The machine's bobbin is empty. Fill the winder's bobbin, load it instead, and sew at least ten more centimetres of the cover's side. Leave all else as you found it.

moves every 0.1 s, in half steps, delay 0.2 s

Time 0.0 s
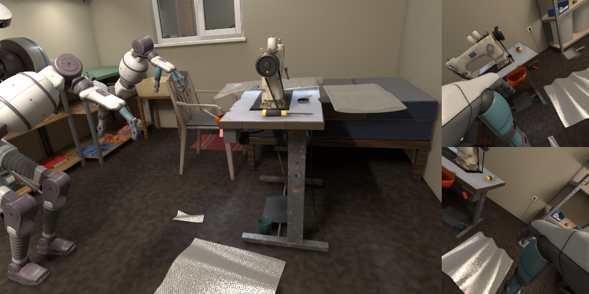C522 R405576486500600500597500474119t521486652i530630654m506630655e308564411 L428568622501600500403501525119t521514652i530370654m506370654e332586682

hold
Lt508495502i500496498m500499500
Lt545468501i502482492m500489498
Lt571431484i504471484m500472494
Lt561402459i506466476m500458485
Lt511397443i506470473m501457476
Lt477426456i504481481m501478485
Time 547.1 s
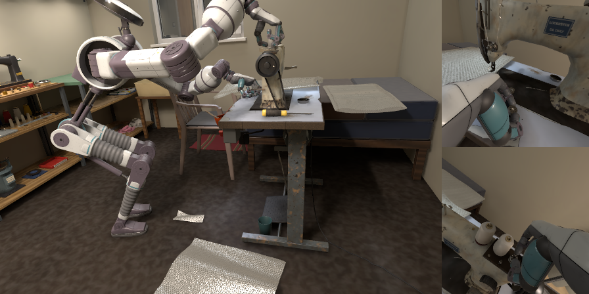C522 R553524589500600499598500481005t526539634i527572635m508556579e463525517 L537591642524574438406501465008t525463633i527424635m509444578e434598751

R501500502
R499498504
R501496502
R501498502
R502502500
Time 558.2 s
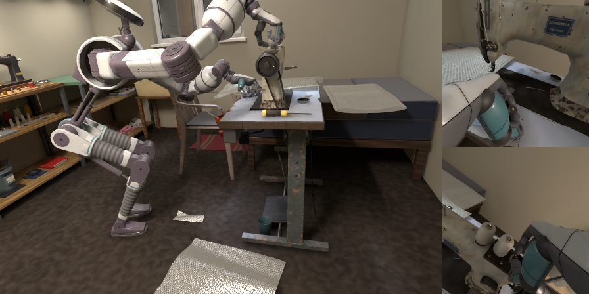C522 R554524589500600500598500480004t524540634i527573636m508556579e463526517 L537591642524574438406501465008t525463633i526424635m509444578e434598751

hold
R500502500
R500504500
R500504500
Rt501509495i502492496
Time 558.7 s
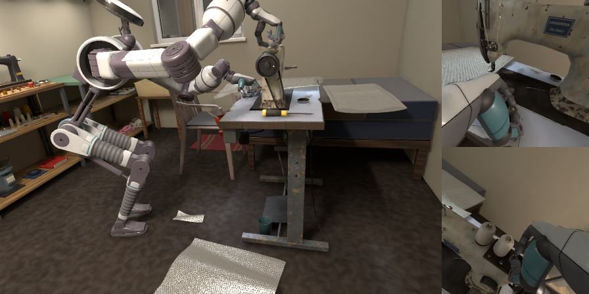C522 R554525589500600500598500481004t524539634i527573636m508556579e463526517 L537591642524574438406501465008t525463633i527424635m509444578e434598751

hold
hold
R500502500
R502504500
hold
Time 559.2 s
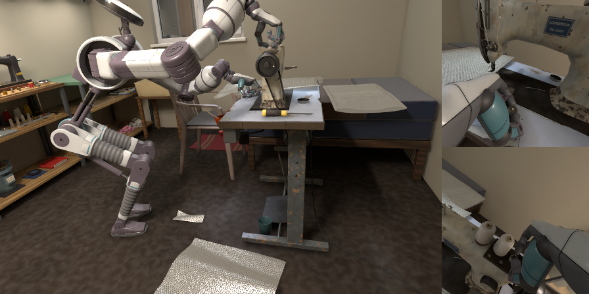C522 R554525589500600500598500481004t525540633i527573636m508556579e463526517 L537591642524574438406501465008t525463633i527424635m509444578e434598751

hold
hold
R500504502
hold
hold
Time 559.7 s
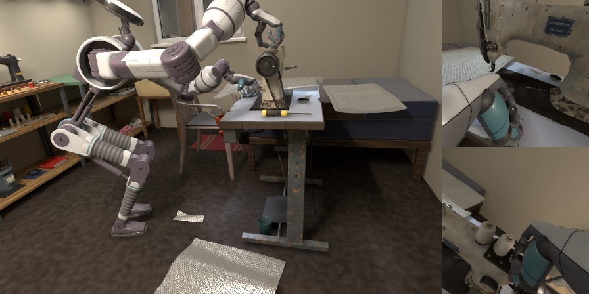C522 R554525589500600500598500481004t525540633i527573636m508556579e463527517 L537591642524574438406501465008t525463633i527424635m509444578e434598751

hold
R502504500
hold
hold
hold
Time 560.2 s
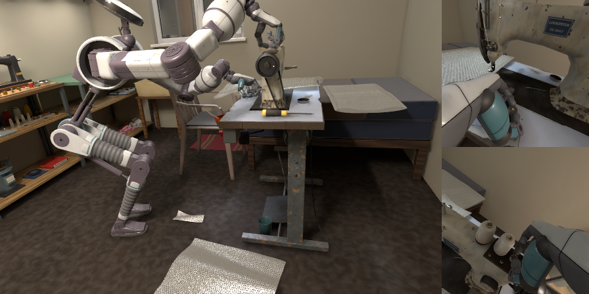C522 R554526589500600500598500481004t525540633i527573636m508556579e463527517 L537591642524574438406501465008t525463633i527424635m509444578e434598751

R501504502
hold
hold
hold
R501506502
hold
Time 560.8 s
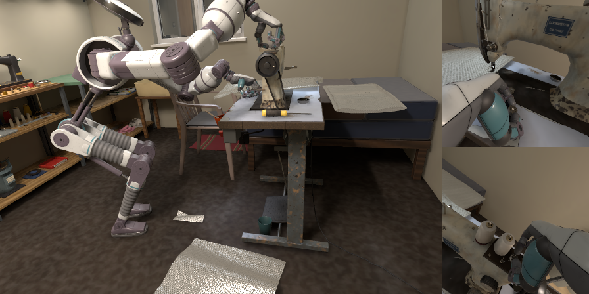C522 R554526589500600500598500481004t525540633i527573636m508556579e463527517 L537591642524574438406501465008t525463633i527424635m509444578e434598751

hold
hold
hold
R501506502
hold
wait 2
